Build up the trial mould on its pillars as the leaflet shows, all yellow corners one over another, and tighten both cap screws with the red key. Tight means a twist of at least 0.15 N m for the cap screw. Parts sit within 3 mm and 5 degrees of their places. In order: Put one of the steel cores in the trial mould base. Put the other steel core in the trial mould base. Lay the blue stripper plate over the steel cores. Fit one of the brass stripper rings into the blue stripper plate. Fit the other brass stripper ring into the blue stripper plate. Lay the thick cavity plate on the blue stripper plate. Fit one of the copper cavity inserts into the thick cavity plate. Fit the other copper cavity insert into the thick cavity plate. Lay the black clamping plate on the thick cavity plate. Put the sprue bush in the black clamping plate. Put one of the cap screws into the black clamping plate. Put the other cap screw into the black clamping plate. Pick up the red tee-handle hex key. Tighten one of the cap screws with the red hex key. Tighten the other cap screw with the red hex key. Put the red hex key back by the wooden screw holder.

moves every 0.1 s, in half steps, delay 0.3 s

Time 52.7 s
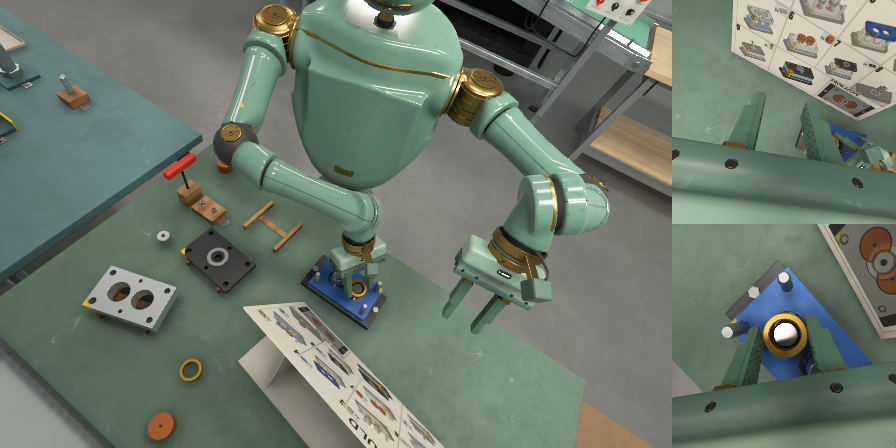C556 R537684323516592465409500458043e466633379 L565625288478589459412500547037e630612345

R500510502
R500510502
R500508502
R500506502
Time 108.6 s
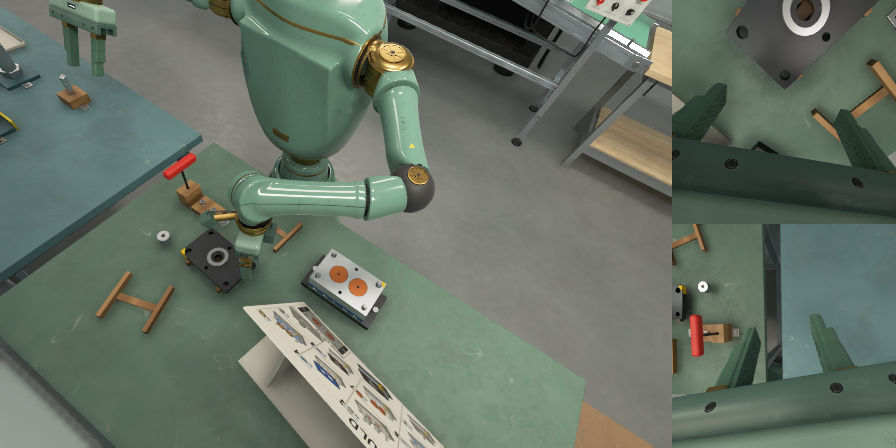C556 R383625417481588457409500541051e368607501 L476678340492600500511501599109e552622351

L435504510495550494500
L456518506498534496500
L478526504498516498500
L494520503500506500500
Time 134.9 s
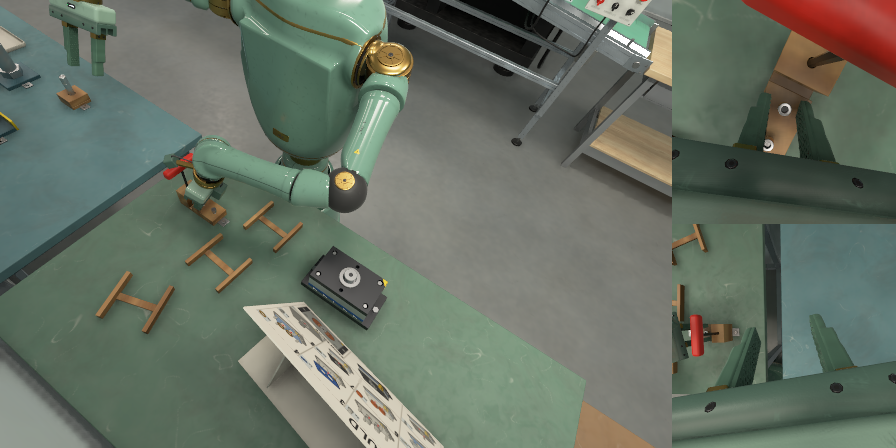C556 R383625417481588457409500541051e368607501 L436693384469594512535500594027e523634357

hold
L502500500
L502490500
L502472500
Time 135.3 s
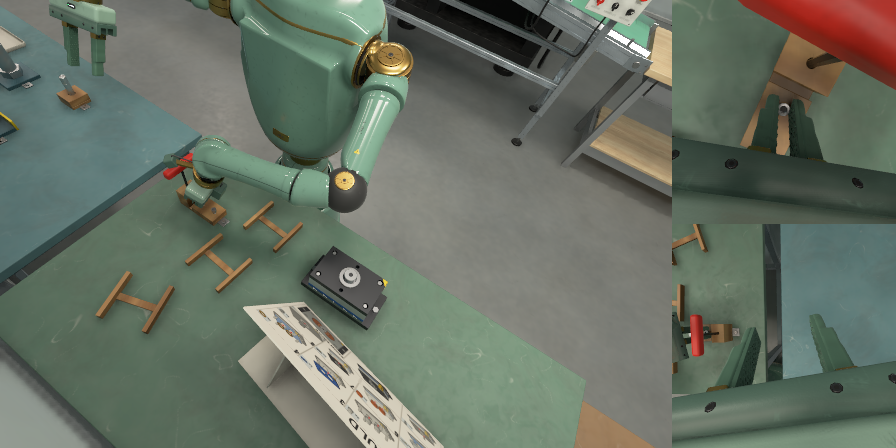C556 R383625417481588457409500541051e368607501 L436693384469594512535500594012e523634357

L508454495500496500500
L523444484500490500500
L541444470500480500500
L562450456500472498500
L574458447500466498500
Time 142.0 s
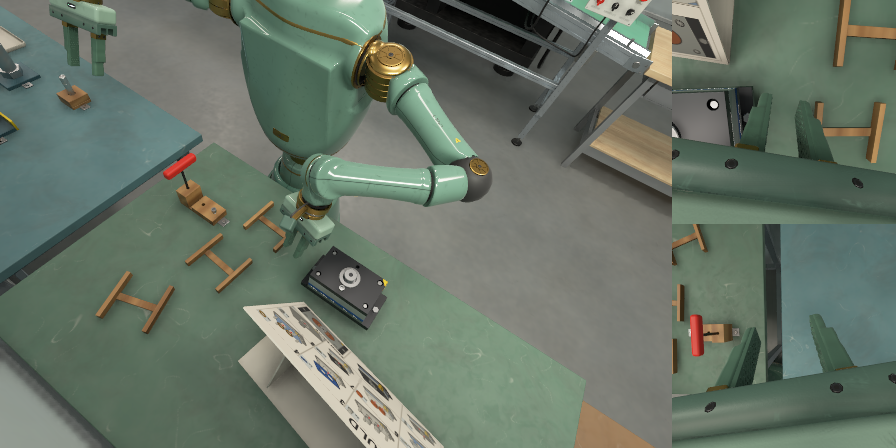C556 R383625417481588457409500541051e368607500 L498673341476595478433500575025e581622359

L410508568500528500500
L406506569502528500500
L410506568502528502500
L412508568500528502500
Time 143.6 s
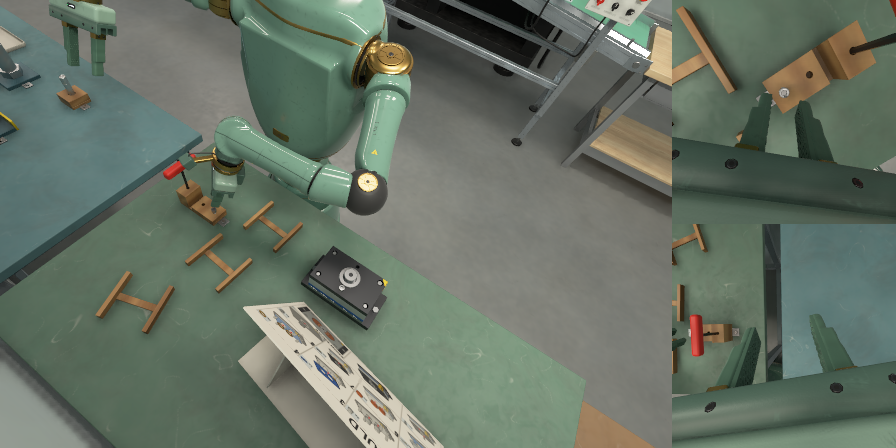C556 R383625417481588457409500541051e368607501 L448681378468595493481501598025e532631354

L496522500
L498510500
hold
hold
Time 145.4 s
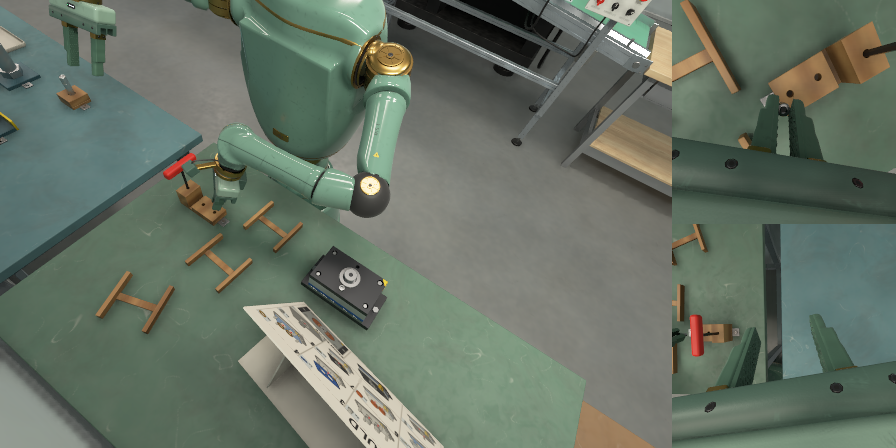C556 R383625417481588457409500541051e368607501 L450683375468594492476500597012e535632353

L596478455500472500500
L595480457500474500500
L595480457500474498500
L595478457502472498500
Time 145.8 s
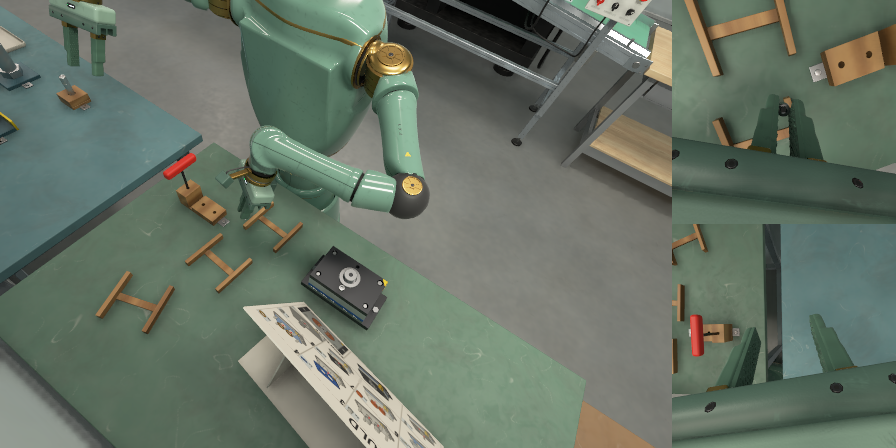C556 R383625417481588457409500541051e368607501 L469678366470594486458500591012e555628352

L594478455502472498500
L594480455500472500500
L596480455500472500500
L597478457500474498500
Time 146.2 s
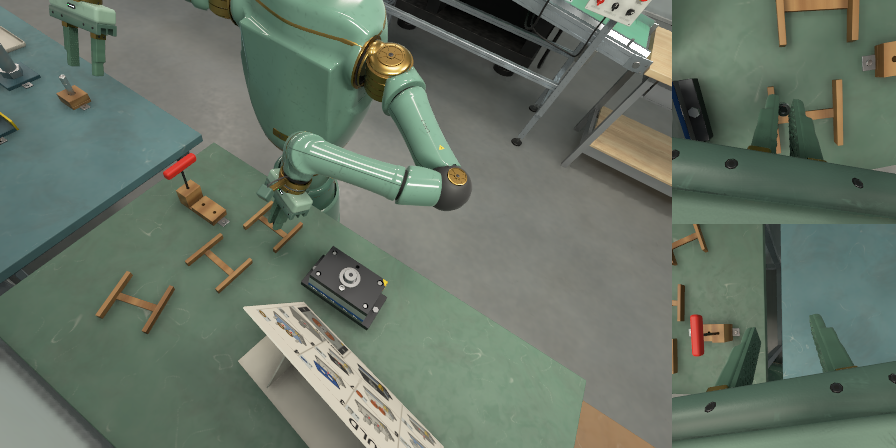C556 R383625417481588457409500541051e368607501 L489674357473594481441500581012e575624357

L595478457500474498500
L595478457500472498500
L595478457500472498500
L591486458500474500500
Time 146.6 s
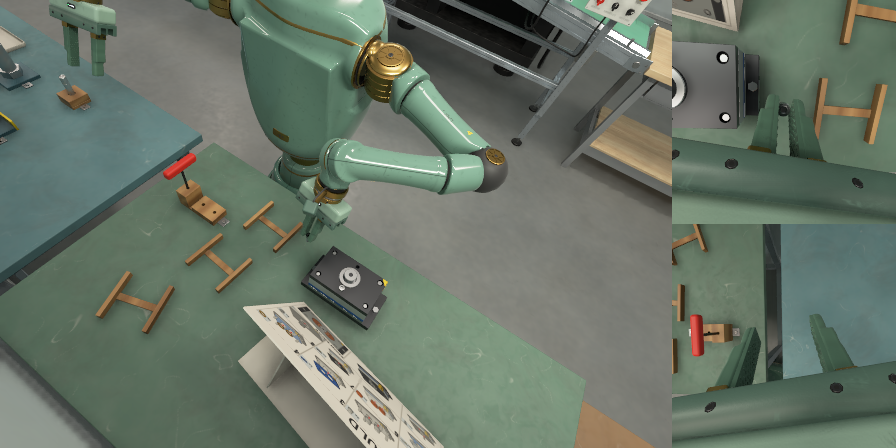C556 R383625417481588457409500541051e368607501 L506670349476594477428499569012e594619367

L583500462498478500500
L560514474498482500500
L529528487
L506528497500498498500
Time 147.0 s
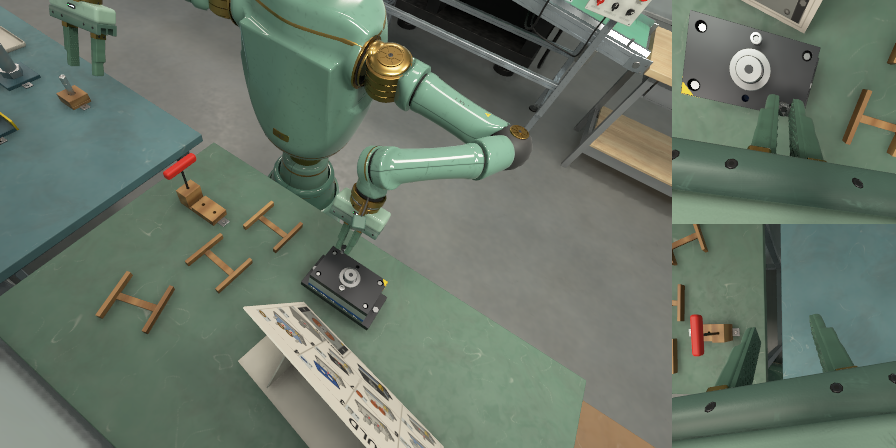C556 R383625417481588457409500541051e368607501 L526665340482594473416499554012e606613379

L500516500
hold
L500500502
hold
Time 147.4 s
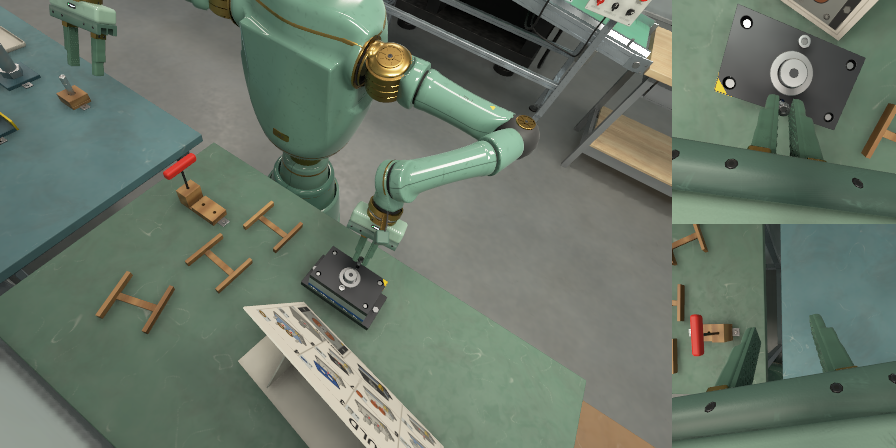C556 R383625417481588457409500541051e368607501 L537669335485594471411500545012e610612383

L500502502
L500506500
L502508500
L500510500
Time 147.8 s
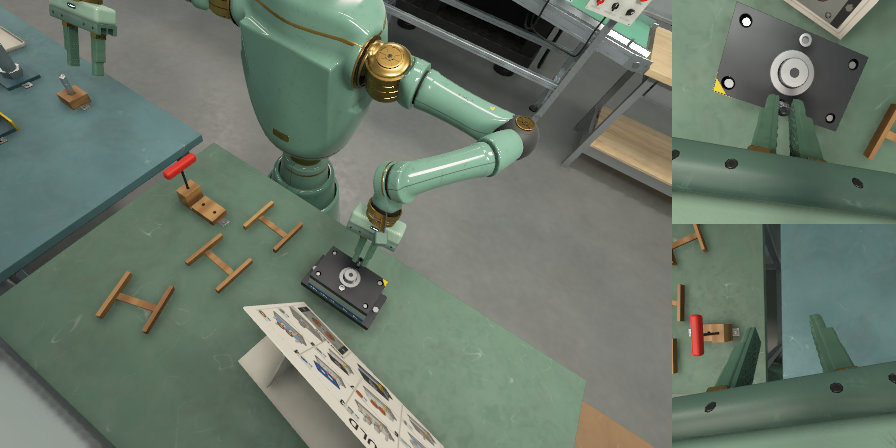C556 R383625417481588457409500541051e368607500 L537671335485594470411500545012e610612383

L500510502
L500512502
L502510500
L500510500
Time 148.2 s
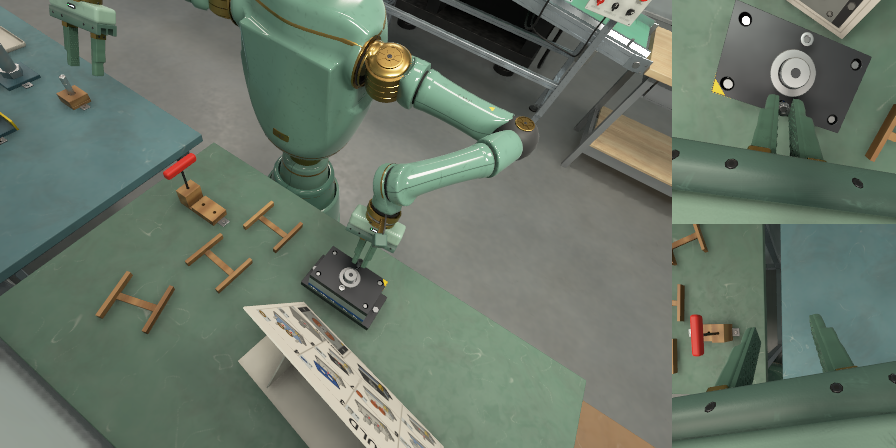C556 R383625417481588457409500541051e368607500 L537672335485594470411500545012e610612383

L500510500
L500510500
L500510500
L500510502
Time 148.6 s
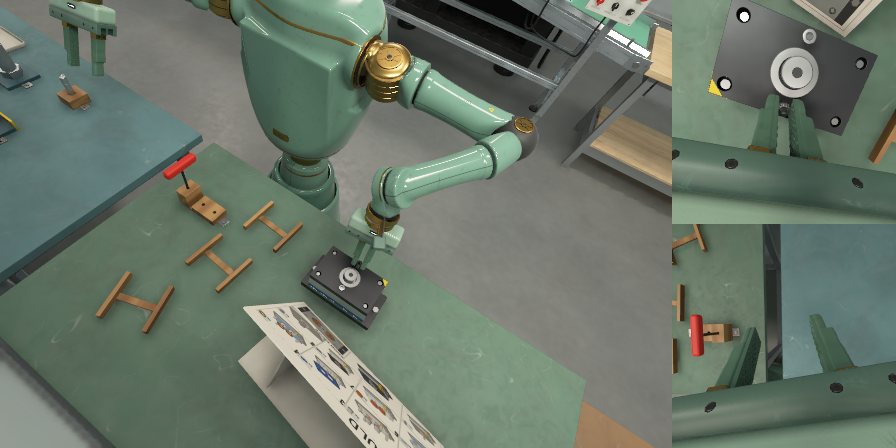C556 R383625417481588457409500541051e368607500 L537675335485594471411500545012e609612382

L500508502
L500508502502500500500
hold
L500500500500500500500
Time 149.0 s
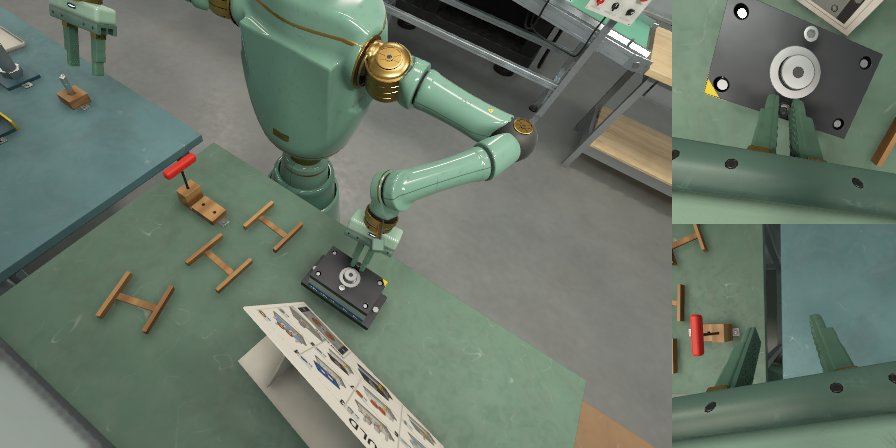C556 R383625417481588457409500541051e368607500 L537677335485594470411500545012e609613382

hold
hold
hold
hold
hold
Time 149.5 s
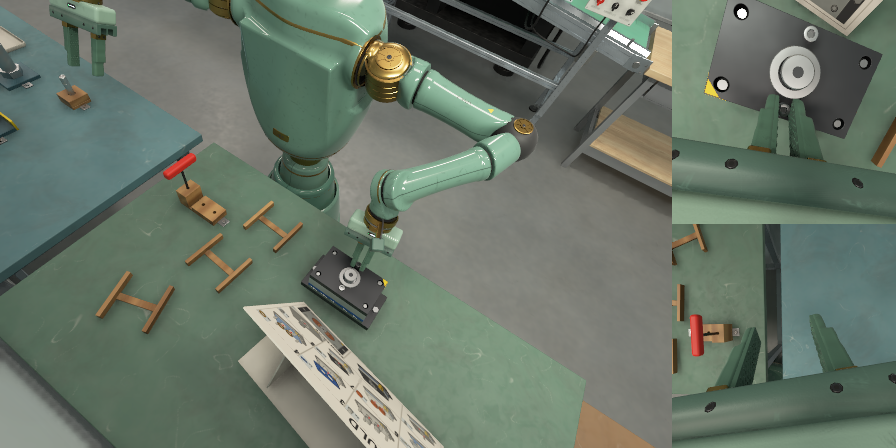C556 R383625417481588457409500541051e368607500 L537677335485594470411500545012e609613382

L500500500502500500510
L500500500502500500508
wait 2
L500490502
L500470502
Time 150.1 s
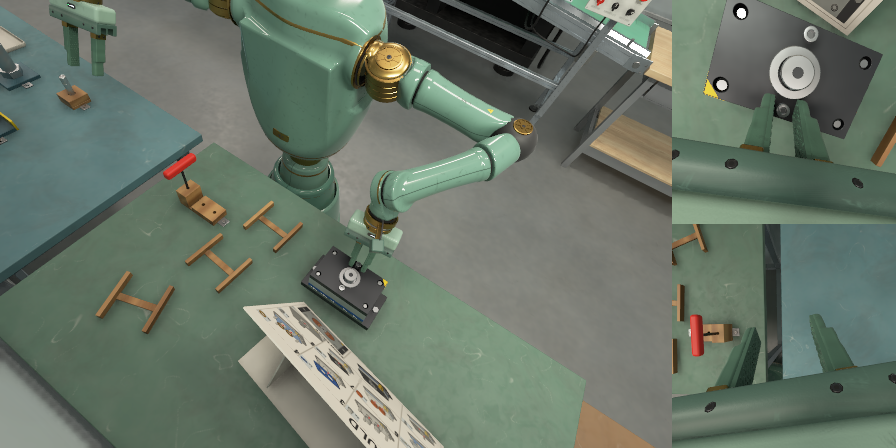C556 R383625417481588457409500541051e368607501 L536677335485595471411500545020e609613382

L485458507502500500506
L454460522504502500500
L425468537506502497509
L412478544508502495500
L406484547508504495505
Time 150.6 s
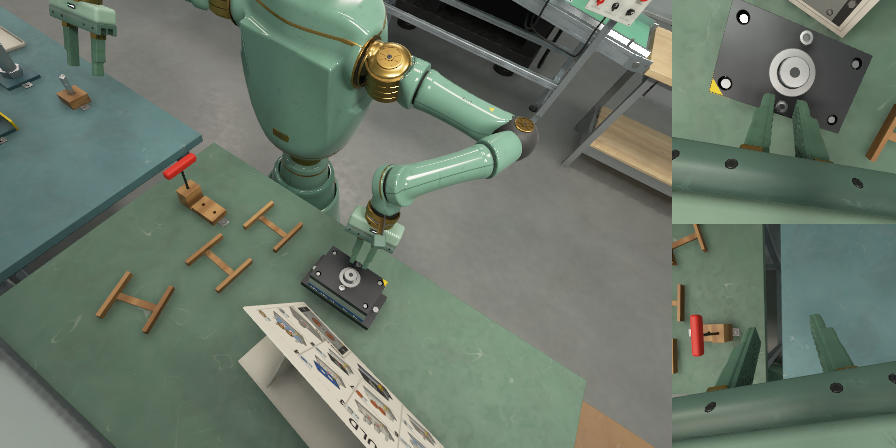C556 R383625417481588457409500541051e368607500 L536672335485595471411500545023e609612382

L408486547508504497500
L406486547508504497503
L406488547508504495500e396508439
L404486547508504495500
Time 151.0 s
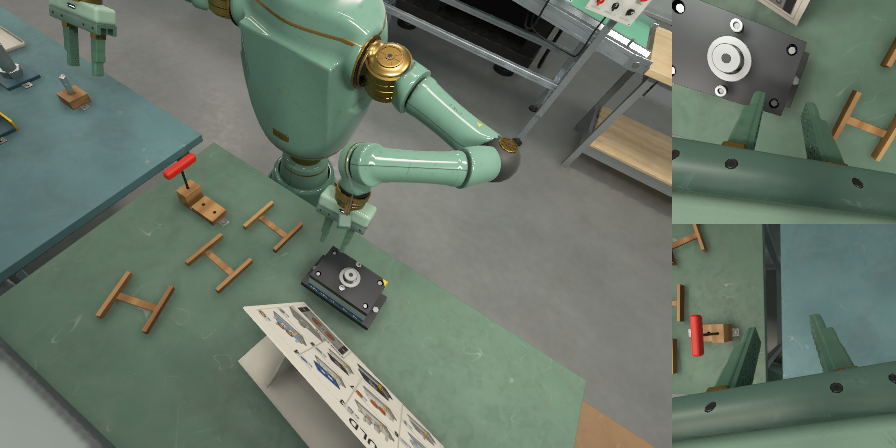C556 R383625417481588457409500541051e368607500 L518667344487596476412500547037e597618369

L406486547508502495500
L406486547508504497500
L406486547508504497500
L406484547508504497500
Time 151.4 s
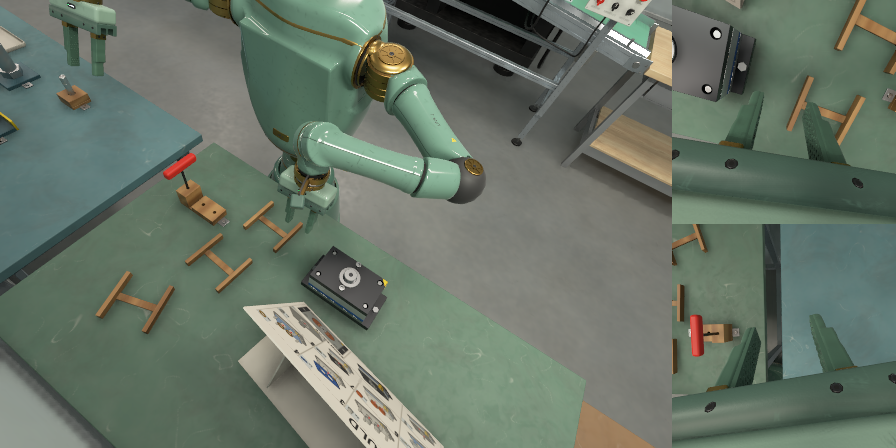C556 R383625417481588457409500541051e368607500 L498664354489598482413500549040e575620356

L406486547508504497500
L406486547506504497500
L408486547506504497500
L406484547508502497500
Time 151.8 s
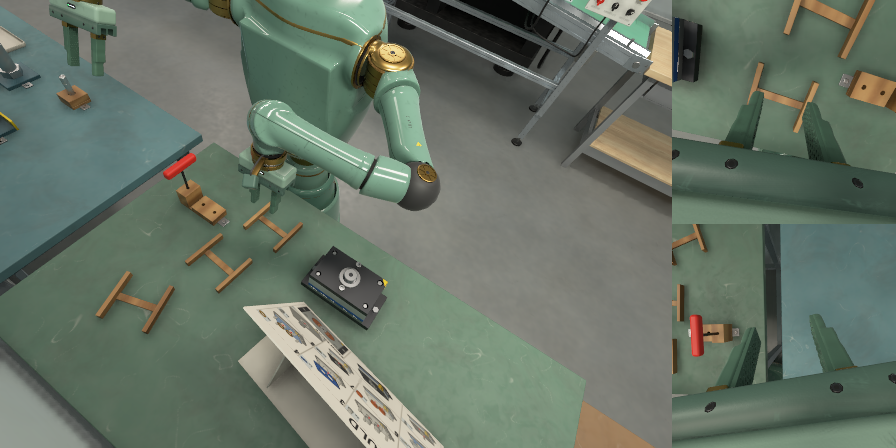C556 R383625417481588457409500541051e368607500 L480661363492599487414500551040e551620351

L406486547508502497500
L406484547508504497500
L406484547506504497500
L408486545506504497500
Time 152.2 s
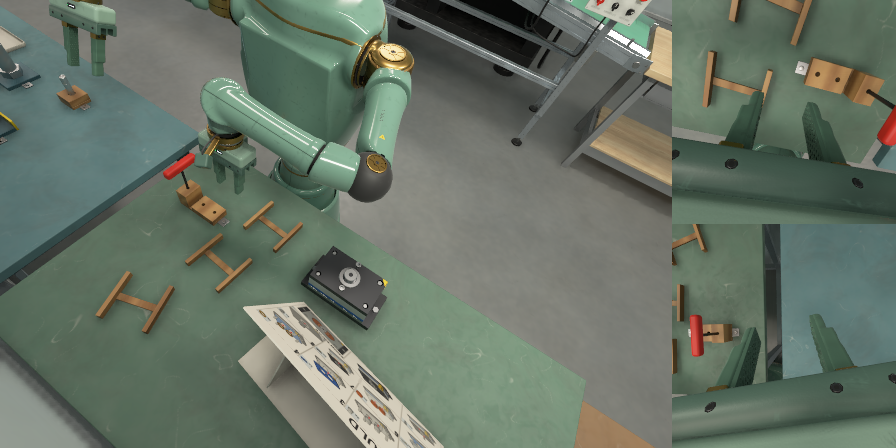C556 R383625417481588457409500541051e368607500 L458658374495600493415500553040e528617352

L411486542506504497500e412490552
L427496535506502497500
L456512520504502500500
L481520508
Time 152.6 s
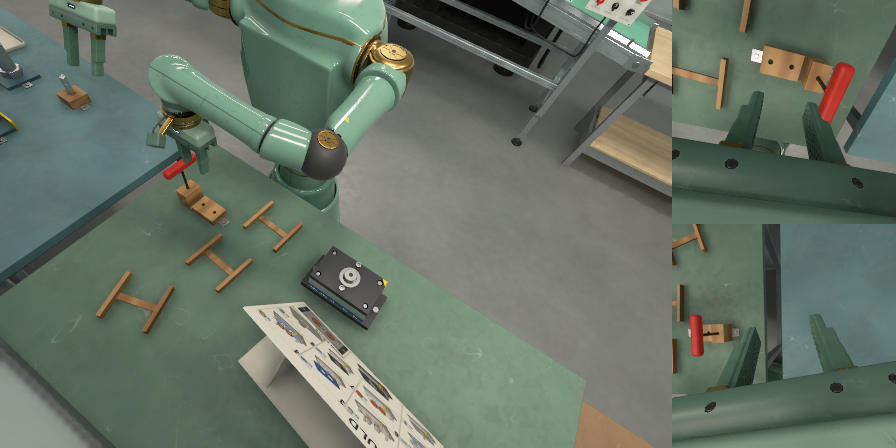C556 R383625417481588457409500541051e368607500 L438655384499600498416500555040e506613361

L496514500
hold
L500500500
hold
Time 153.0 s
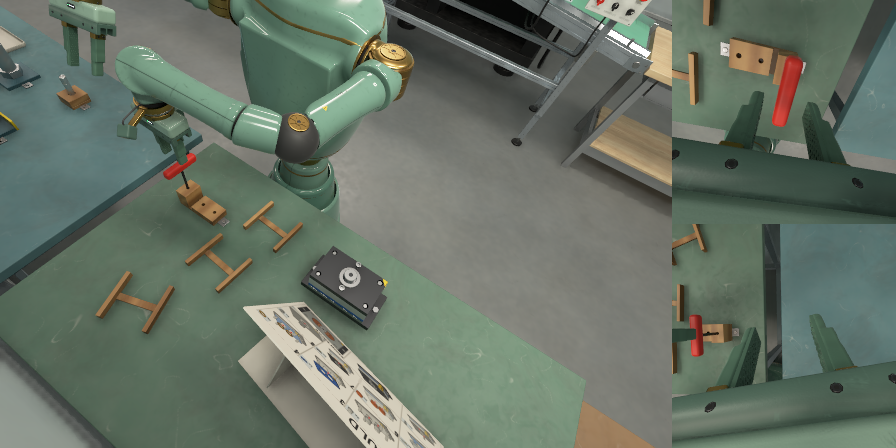C556 R383625417481588457409500541051e368607500 L427656389501600501417500556040e496614368

L500508500
L500526502498498500500
L498544502
L498558502498498502500
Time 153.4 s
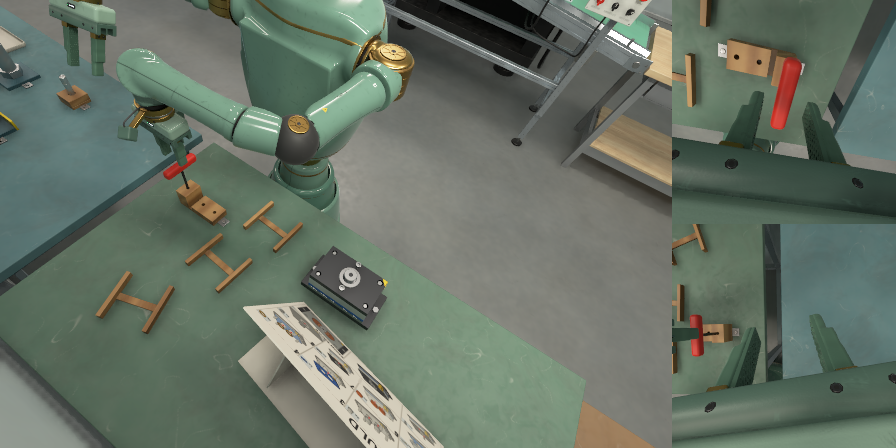C556 R383625417481588457409500541051e368607501 L427657389500600501417500556040e496614368

L500562502
L502558502
L500546502
L500534502
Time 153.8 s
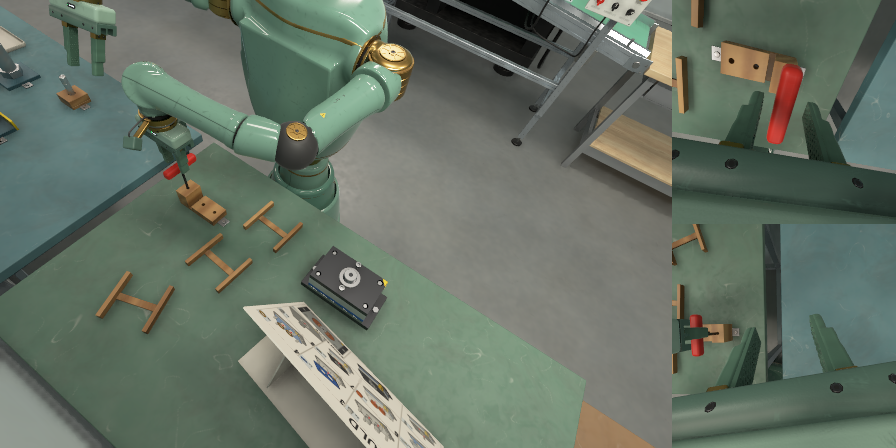C556 R383625417481588457409500541051e368607501 L427666389500600500417500555040e496620369

L500526500
L502520500
L502514500
L500506500
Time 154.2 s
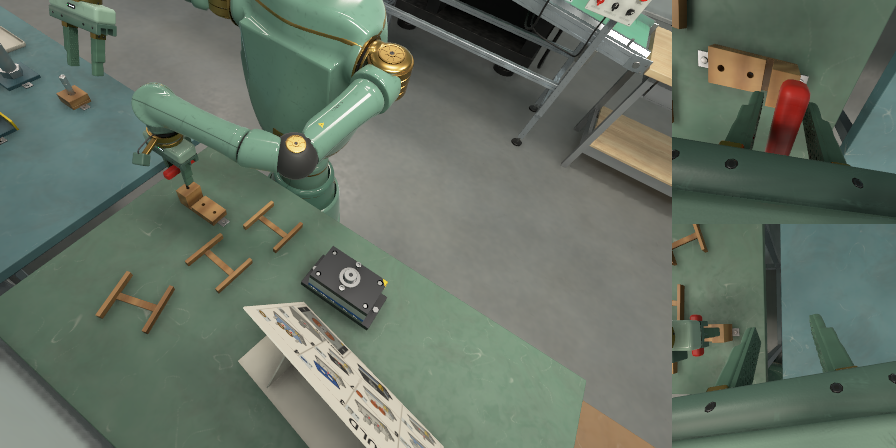C556 R383625417481588457409500541051e368607500 L427676389499600500417500555040e497626369

L500502500500500500460
hold
hold
hold
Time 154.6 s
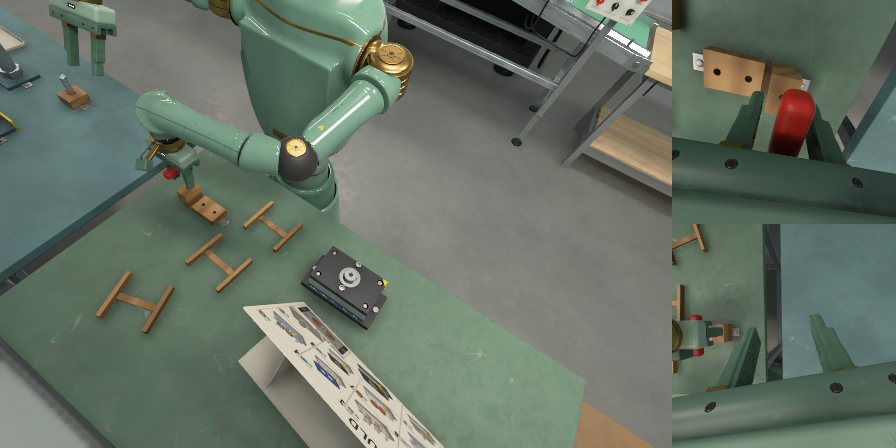C556 R383625417481588457409500541051e368607500 L427679389499600500417500555040e497628369

L502490502
L502470502
L500450500
L500438500e494468499
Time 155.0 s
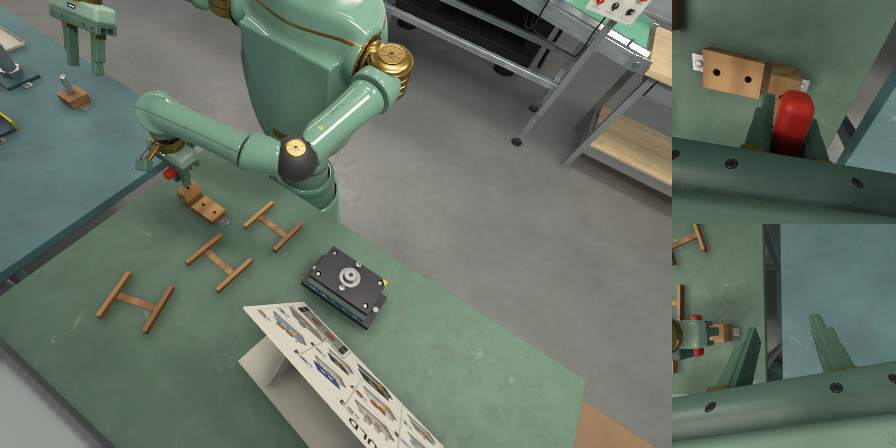C556 R383625417481588457409500541051e368607500 L427679389499600500417500555019e497628369

L502432500500498500500
L508430497500496500500
L523434490500484498500
L552450477500464498500
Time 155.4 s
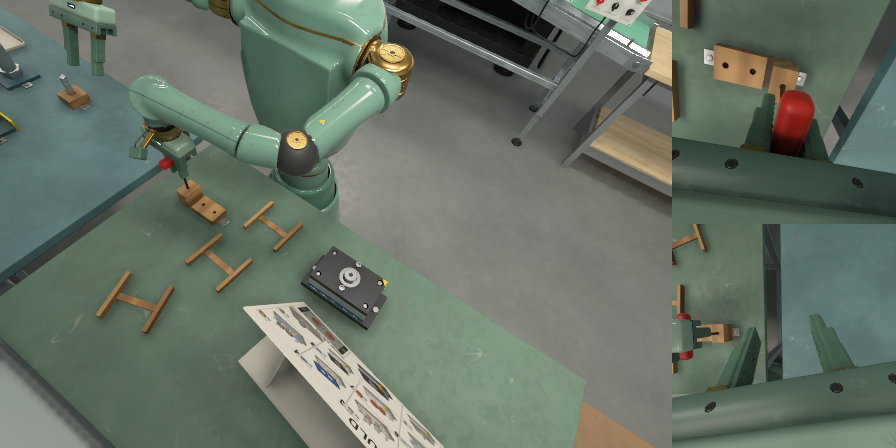C556 R383625417481588457409500541051e368607501 L427669389499600500416499555019e497623369

L577470463500446500500
L590486456500436500500
L598494455502430498500e588506454
L598494455502430498500
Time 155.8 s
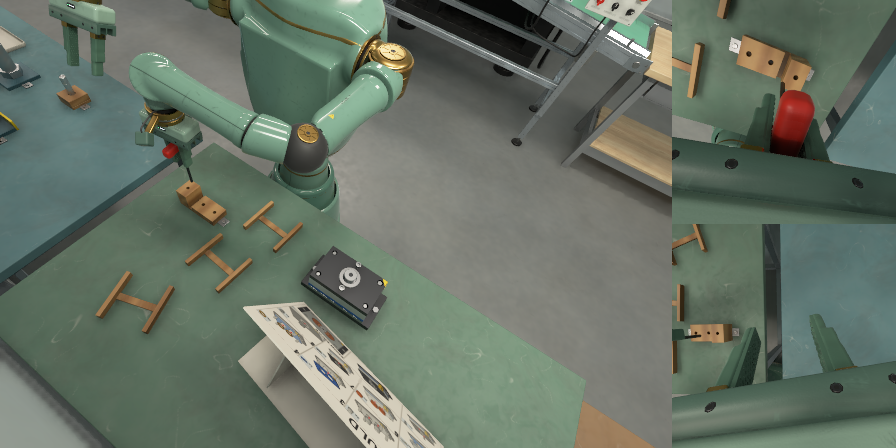C556 R383625417481588457409500541051e368607501 L434657386499600499408500539019e500616365

L598494455502430498500e597498465
L598496455500430498500
L598496455500430498500
L598496453502430498500e601500487
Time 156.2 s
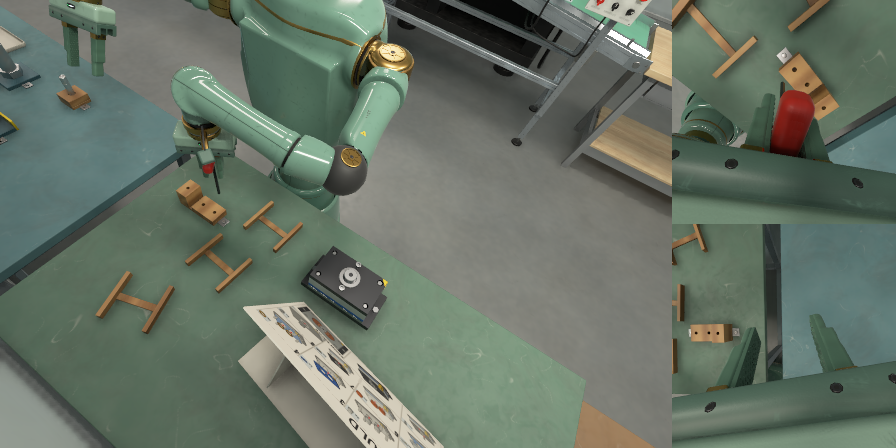C556 R383625417481588457409500541051e368607501 L454655376499600499400499490019e519618355

L596496455502430498500e602494493
L598494455500430498500e600500501
L598494455500430498500
L598496453500430498500
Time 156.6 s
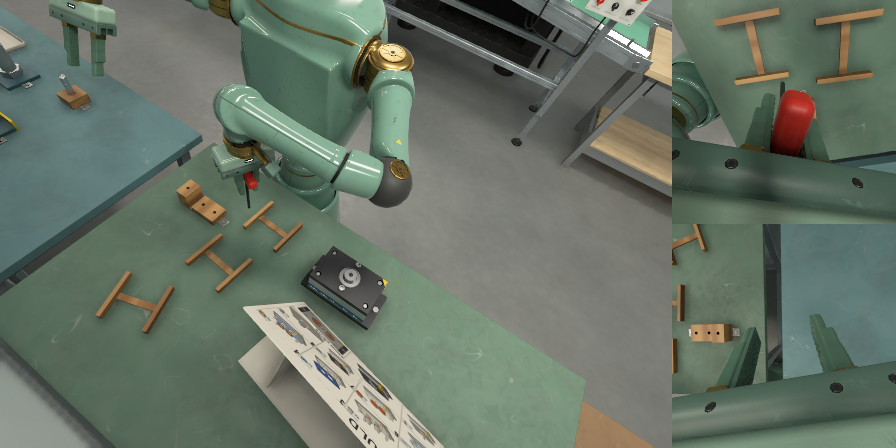C556 R383625417481588457409500541051e368607501 L474654366499600500417499444019e540619351

L598496453500430498500
L598496453500428498500
L598496455500430498500
L598494455500430498500
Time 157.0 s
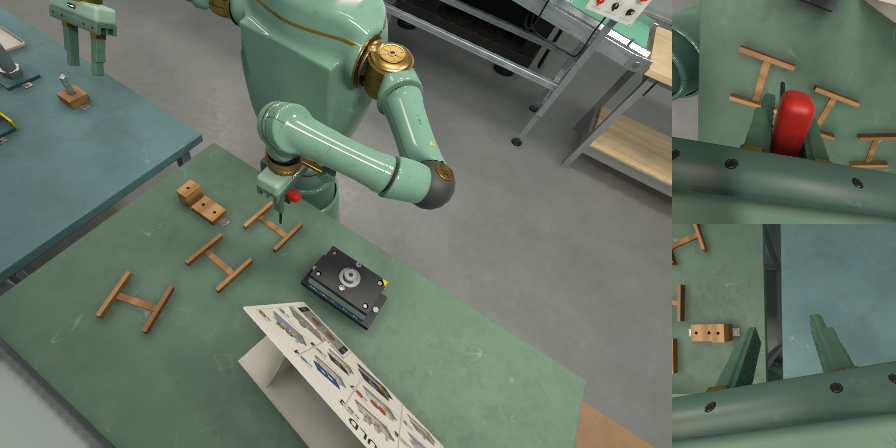C556 R383625417481588457409500541051e368607501 L492653358499600500449499414019e561619352

L596494455500430498500
L598494453500428500500
L594496455500432500500
L589496458500438498500
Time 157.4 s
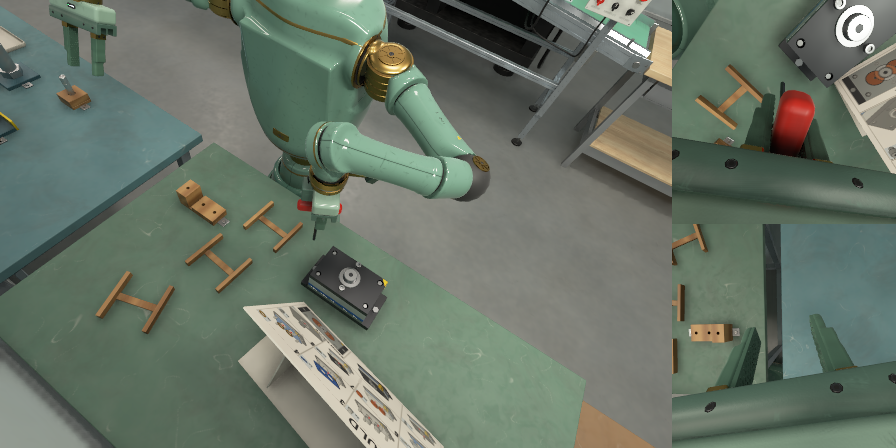C556 R383625417481588457409500541051e368607501 L512652348500600500498500400019e580619358

L569502468500450498500
L542512480500468498500
L519518492
L506510499498496500500
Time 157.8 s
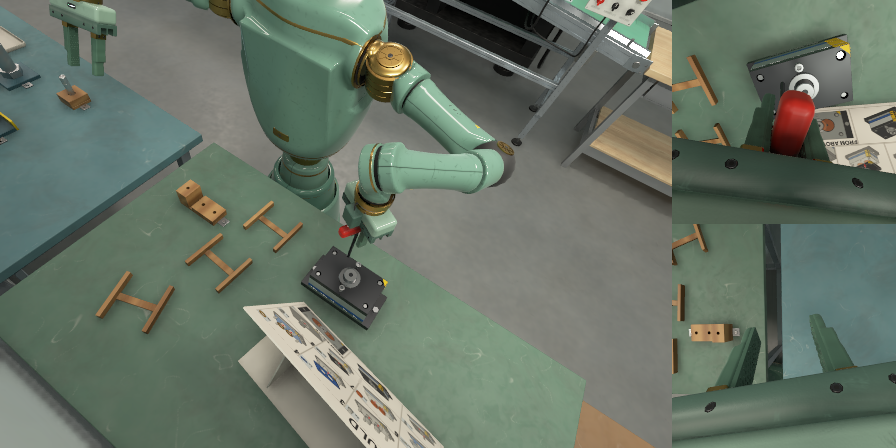C556 R383625417481588457409500541051e368607501 L533651338500600500550500413019e595617367

hold
L500498500500500500500
hold
hold
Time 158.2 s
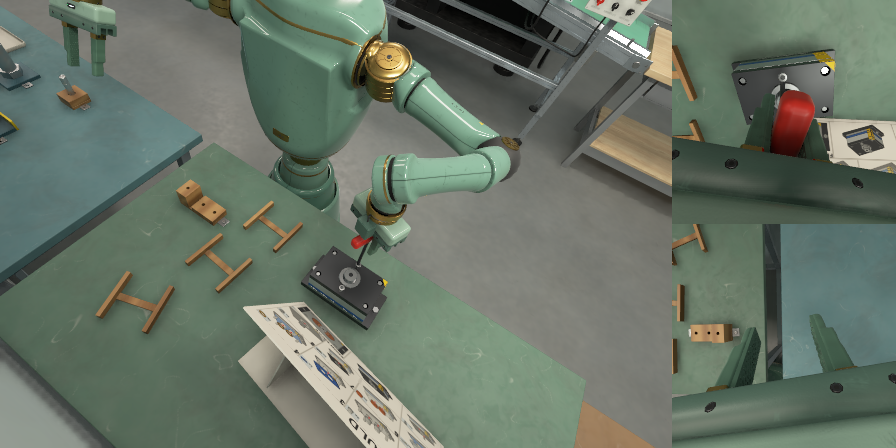C556 R383625417481588457409500541051e368607501 L537654336500600500559500419019e599616370

L500502504500488500500
L503504506500474500500
L505506506500466500500
L505506506500468500500
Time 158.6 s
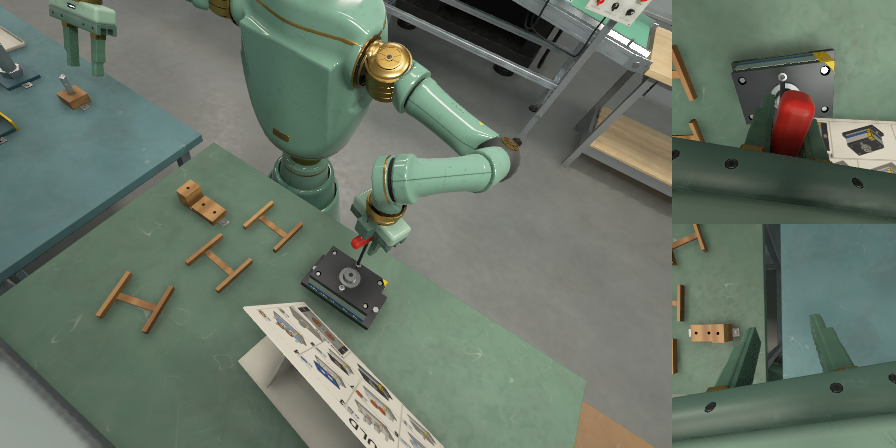C556 R383625417481588457409500541051e368607501 L537654336500600500559500419019e598616370

L502504504500482500500
L500500504500494500500
hold
hold
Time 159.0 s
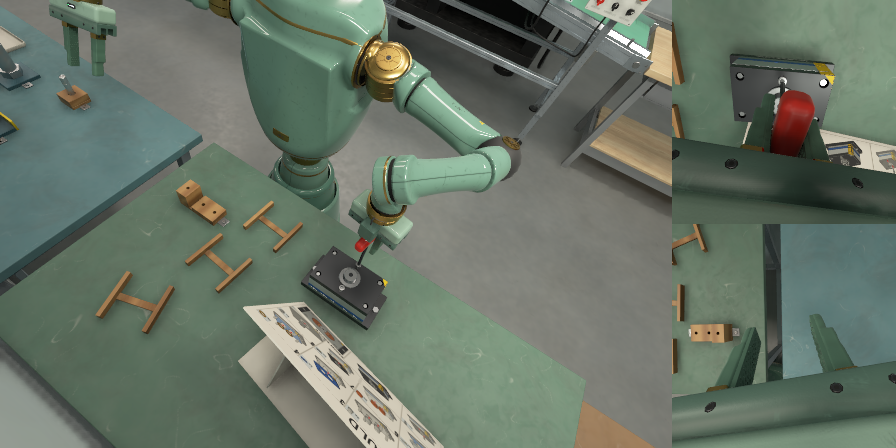C556 R383625417481588457409500541051e368607501 L538656337500600500575500434019e599617371

L500500500
hold
L500502500
L500506502
L500508502
L500510500
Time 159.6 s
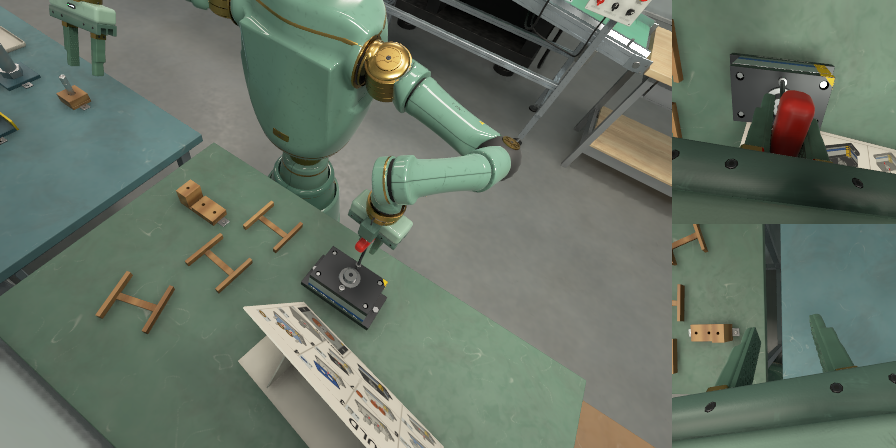C556 R383625417481588457409500541051e368607501 L538656337500600500576500435019e599617371

L500508500
hold
L500498500
hold
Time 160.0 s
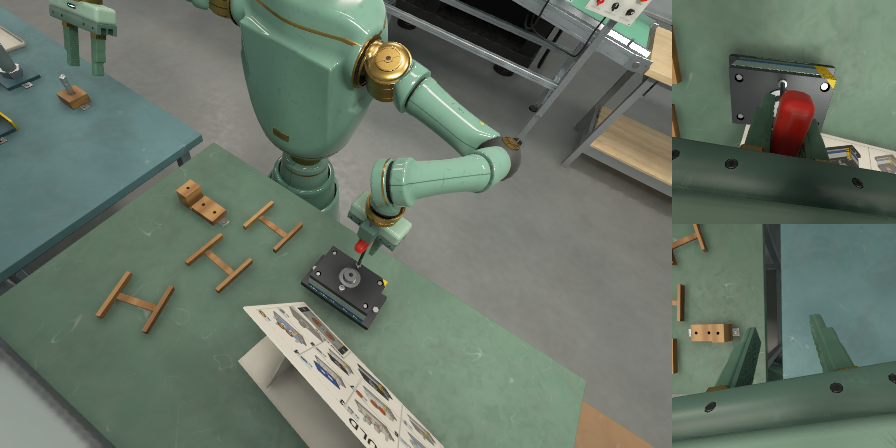C556 R383625417481588457409500541051e368607501 L538657337501600501576500435019e600617371

hold
hold
hold
hold
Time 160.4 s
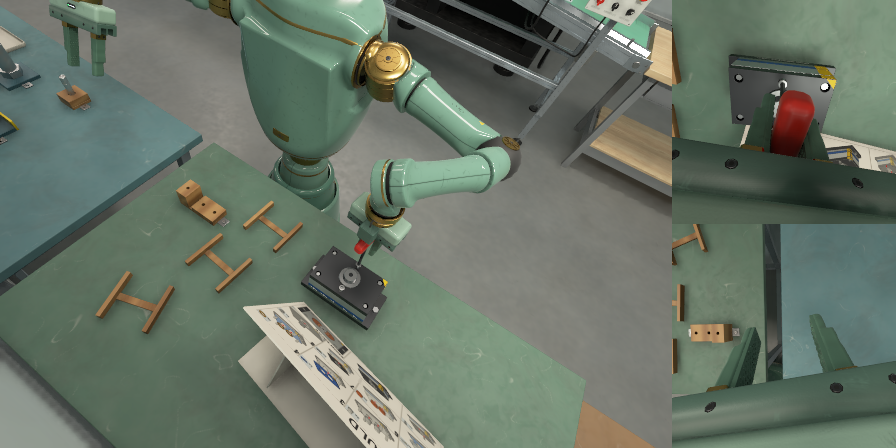C556 R383625417481588457409500541051e368607501 L538658337501600501576500435019e600617371

L500500500498518502500
L502500498498542502500
L502500498500572500500
L502500496500594500500
L501500494500604500500
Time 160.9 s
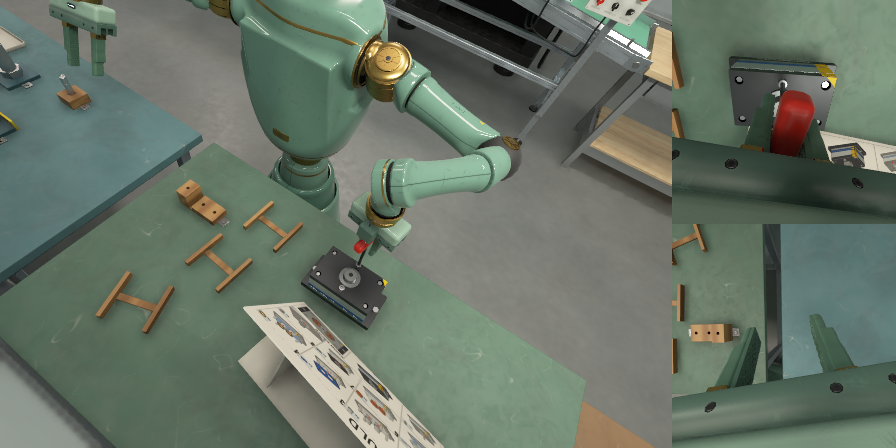C556 R383625417481588457409500541051e368607501 L538658337500600500573500432019e600617372

L499500494500608502500
L499500494500608500500
L498500496498608500500
L498500496498610502500
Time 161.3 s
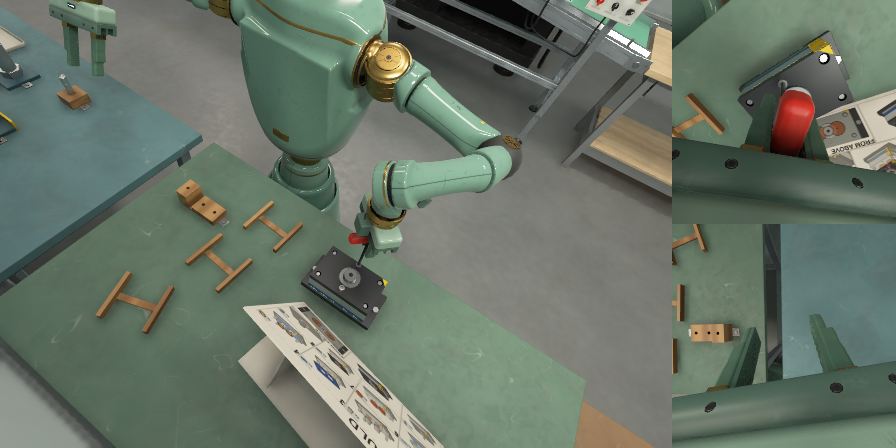C556 R383625417481588457409500541051e368607501 L538658336500600500509500400019e600616372

L498500496500608502500
L496500496500608500500
L494500499500608500500
L494500499500610502500
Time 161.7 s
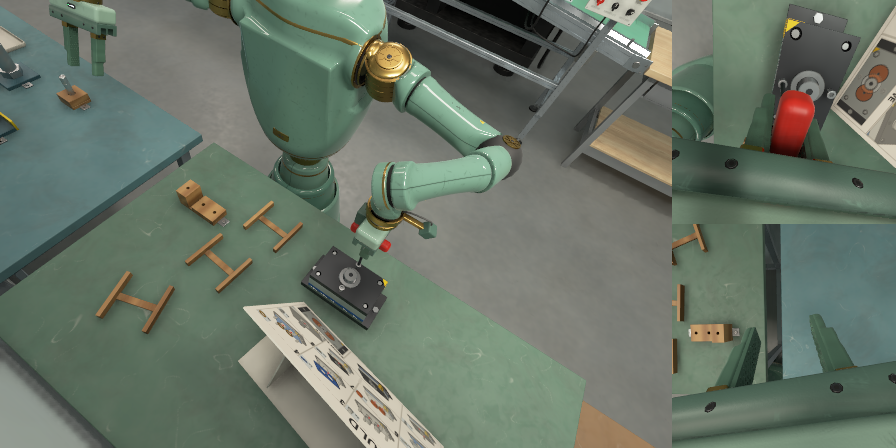C556 R383625417481588457409500541051e368607501 L538658335500600500443500418019e599616371

L494500501500608502500
L494500503500608502500
L494500503500608502500
L496500502500608502500
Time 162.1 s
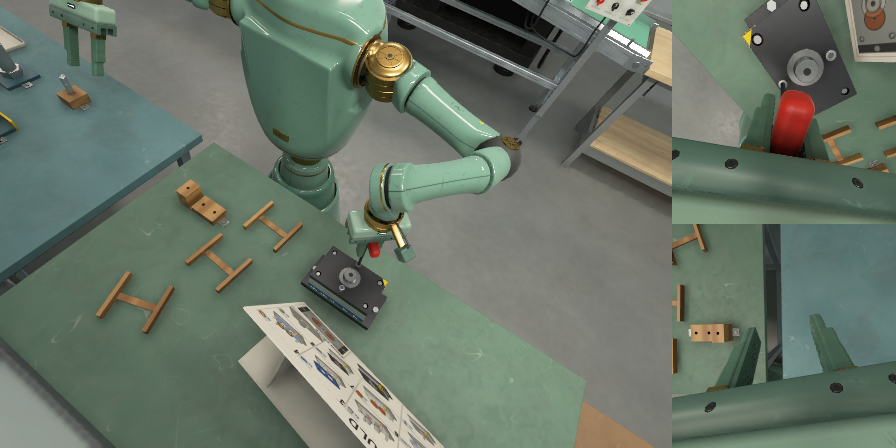C556 R383625417481588457409500541051e368607501 L537658334500600500400500492019e599616371

L496500504500610500500
L496500504500608500500
L499500506500606500500
L499500506502608502500
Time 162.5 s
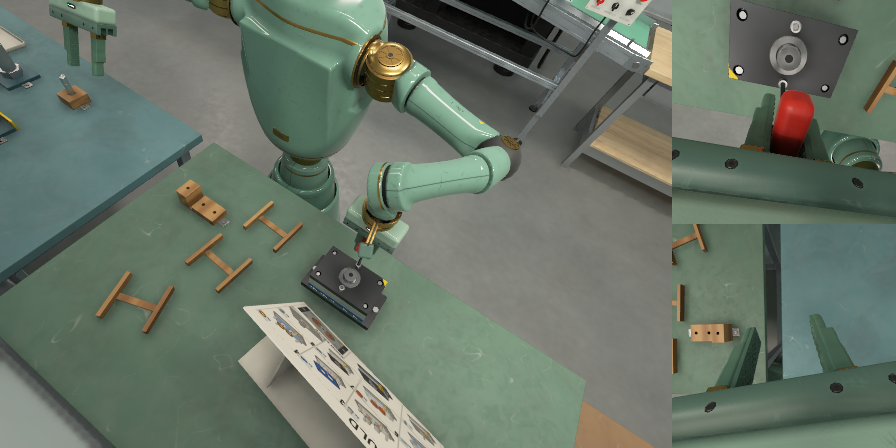C556 R383625417481588457409500541051e368607501 L536658335500600500418500557019e598616370

L501500506502608500500
L501500506502608500500
L503500506500606500500
L503500506500608500500
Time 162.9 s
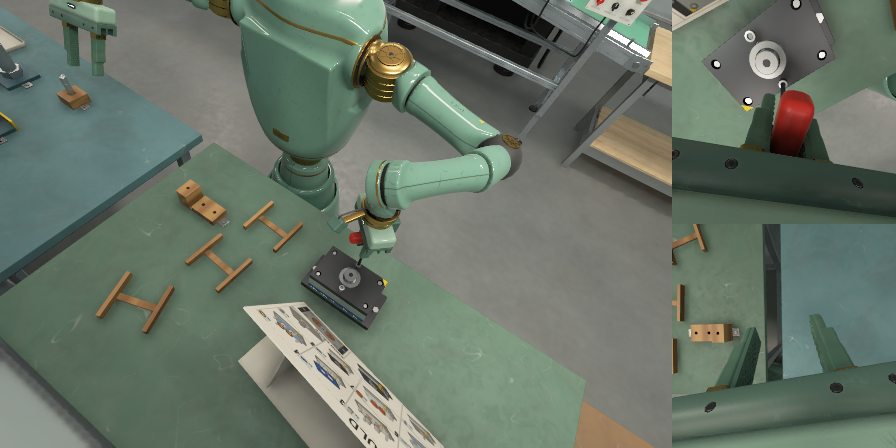C556 R383625417481588457409500541051e368607501 L535658336499600500483500598019e598615370

L505500506500610500500
L504500504502608500500
L506500501502608500500
L506500501500608500500
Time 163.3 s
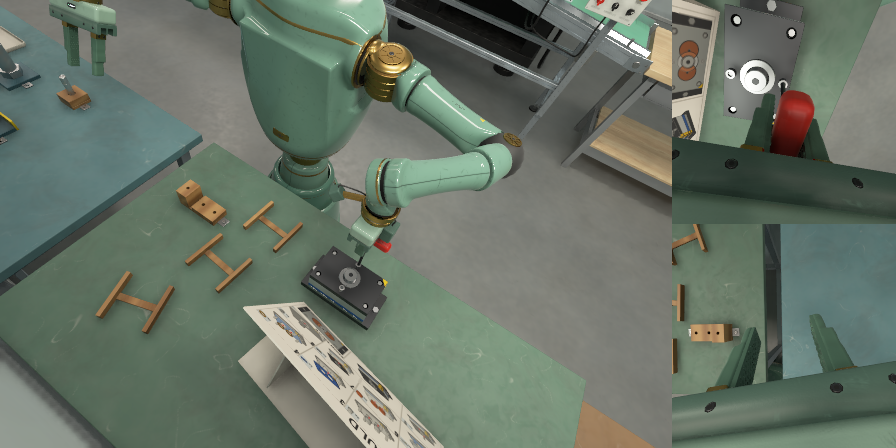C556 R383625417481588457409500541051e368607501 L536658337500600500565500576019e599614371

L506500501500606500500
L504500500500584500500
L502498500500560500500
L502490500500530500500e500490498
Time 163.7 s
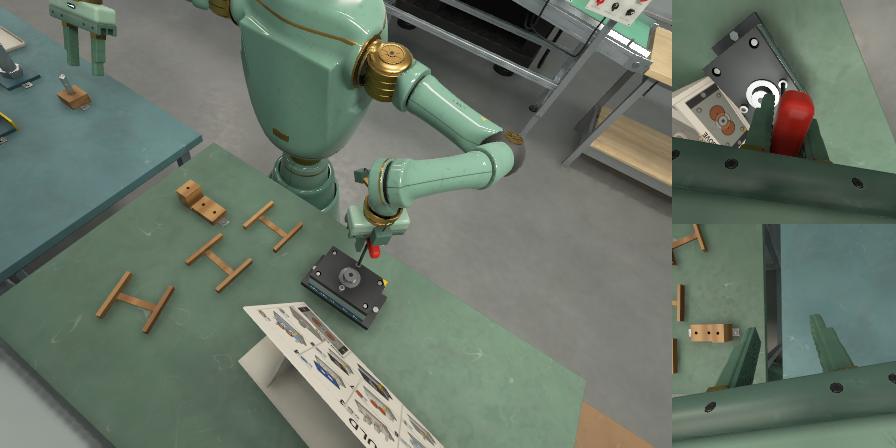C556 R383625417481588457409500541051e368607501 L537658337499600500599500516019e600614372

L500484500498508500500
L500484500498486500500
L498494502500464500500
L496498500500432500500
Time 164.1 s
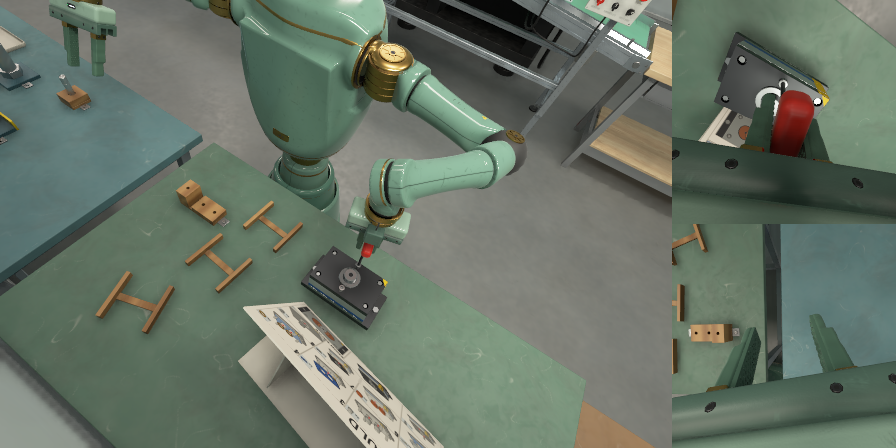C556 R383625417481588457409500541051e368607501 L537657337500600501596500471019e600613372

L496498500500404500500
L496498500500388500500
L496498500500386500500
L496500498500386500500
